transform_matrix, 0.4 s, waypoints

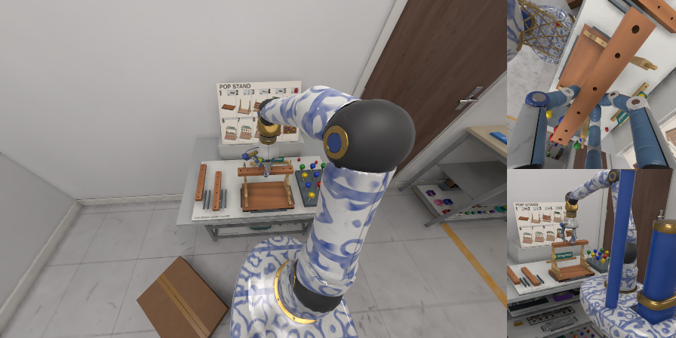R 455 68 211, -4 1 -100, 100 0 -4, 24, tips 0 -27 146, 9 13 141, -10 13 141. Base. Camera 17 146 737, 64 -4 -77, -7 -100 0
matrix: 0.004 0.999 -0.038 0.455 1.000 -0.004 0.009 0.068 0.009 -0.038 -0.999 0.211; gripper: 0.024; thumb: 0.000 -0.027 0.146; index: 0.009 0.013 0.141; middle: -0.010 0.013 0.141
base: 0.000 0.000 0.000

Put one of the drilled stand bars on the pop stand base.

matrix: 0.004 0.998 -0.056 0.413 1.000 -0.004 0.010 0.055 0.010 -0.056 -0.998 0.106; gripper: 0.009; thumb: 0.000 -0.008 0.138; index: 0.002 0.002 0.135; middle: -0.002 0.001 0.135
